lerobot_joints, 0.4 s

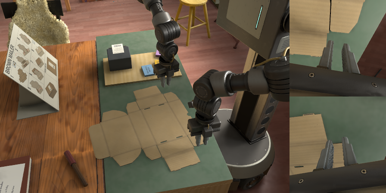R joints 94 8 -116 104 -66 -1 94, 442 -83 809, 0 -4 -100, -100 -2 0, 19. L joints 98 34 -125 105 -61 -1 55, 482 285 806, 1 3 -100, -97 23 0, 19. Torso joints 687. Base. Camera 927 797 1670, -28 -67 -69, -90 42 -4
{"right_j1.pos": 94.1, "right_j2.pos": 7.7, "right_j3.pos": -116.0, "right_j4.pos": 103.6, "right_j5.pos": -66.4, "right_j6.pos": -0.7, "right_j7.pos": 93.7, "right_grip.pos": 17, "left_j1.pos": 97.9, "left_j2.pos": 34.0, "left_j3.pos": -124.6, "left_j4.pos": 104.5, "left_j5.pos": -61.1, "left_j6.pos": -1.1, "left_j7.pos": 55.0, "left_grip.pos": 17, "t1.pos": 687.2, "forward.pos": 0.0, "left.pos": 0.0, "turn_left.pos": 0.0}

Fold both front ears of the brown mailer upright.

{"right_j1.pos": 90.7, "right_j2.pos": 6.4, "right_j3.pos": -117.3, "right_j4.pos": 100.0, "right_j5.pos": -65.1, "right_j6.pos": -2.9, "right_j7.pos": 91.7, "right_grip.pos": 17, "left_j1.pos": 94.2, "left_j2.pos": 33.3, "left_j3.pos": -125.0, "left_j4.pos": 101.7, "left_j5.pos": -59.2, "left_j6.pos": -3.1, "left_j7.pos": 53.3, "left_grip.pos": 17, "t1.pos": 687.3, "forward.pos": 0.2, "left.pos": 0.0, "turn_left.pos": 0.0}
